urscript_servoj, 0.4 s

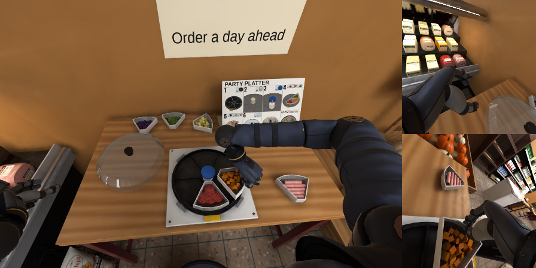R joints 66 48 -93 107 84 -110 -168, 361 -274 956, -11 9 -99, -67 -74 0, 0, tips 16 40 123, 23 51 124, 7 51 124, -10 43 56, -22 42 51. L joints -14 63 -9 127 -1 -60 136, 498 372 1046, 70 -33 -64, -42 -91 0, 52, tips 15 -13 124, 24 -80 125, 6 -80 125, -10 -40 66, -22 -39 60. Torso joints 834. Base. Head -17 47. Camera 126 -24 1545, 65 -20 -73, -29 -96 0
servoj([1.1500, 0.8410, -1.6212, 1.8622, 1.4609, -1.9171, -2.9304]) # right
rq_move(255) # right
set_thumb([0.016, 0.040, 0.123]) # right
set_index([0.023, 0.051, 0.124]) # right
set_middle([0.007, 0.051, 0.124]) # right
set_ring([-0.010, 0.043, 0.056]) # right
set_little([-0.022, 0.042, 0.051]) # right
servoj([-0.2459, 1.0936, -0.1574, 2.2226, -0.0098, -1.0523, 2.3739]) # left
rq_move(117) # left
set_thumb([0.015, -0.013, 0.124]) # left
set_index([0.024, -0.080, 0.125]) # left
set_middle([0.006, -0.080, 0.125]) # left
set_ring([-0.010, -0.040, 0.066]) # left
set_little([-0.022, -0.039, 0.060]) # left
set_torso([0.834])
set_base([0.000, 0.000, 0.0000])
set_head([-0.2993, 0.8252])

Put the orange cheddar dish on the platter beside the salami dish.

servoj([1.1714, 0.7889, -1.6907, 1.7976, 1.4723, -1.8983, -2.9283]) # right
set_thumb([0.020, 0.071, 0.107]) # right
set_index([0.019, 0.035, 0.116]) # right
set_middle([0.005, 0.037, 0.115]) # right
set_ring([-0.011, 0.042, 0.056]) # right
servoj([-0.2448, 1.0932, -0.1585, 2.2197, -0.0093, -1.0501, 2.3734]) # left
set_index([0.024, -0.081, 0.125]) # left
set_middle([0.007, -0.081, 0.125]) # left
set_base([0.000, 0.000, 0.0001])
